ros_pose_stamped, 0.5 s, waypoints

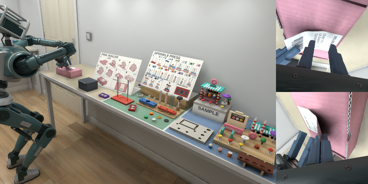R 476 74 99, 57 50 -65, -69 -13 -71, 0. L 527 114 101, 10 -49 -86, 98 20 0, 29. Base. Camera -308 -1607 600, 68 62 -39, 69 -72 7
right_pose: {position: {x: 0.4758, y: 0.0743, z: 0.0987}, orientation: {x: -0.746, y: 0.518, z: -0.101, w: 0.405}}
right_gripper: {position: 0.0003}
left_pose: {position: {x: 0.5269, y: 0.1144, z: 0.1010}, orientation: {x: 0.610, y: 0.748, z: -0.166, w: 0.202}}
left_gripper: {position: 0.0287}
base: {forward: 0.0000, left: 0.0000, turn_left: 0.000}

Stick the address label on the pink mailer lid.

right_pose: {position: {x: 0.4765, y: 0.0740, z: 0.0929}, orientation: {x: -0.747, y: 0.518, z: -0.101, w: 0.405}}
right_gripper: {position: 0.0112}
left_pose: {position: {x: 0.5307, y: 0.0958, z: 0.0757}, orientation: {x: 0.610, y: 0.748, z: -0.165, w: 0.202}}
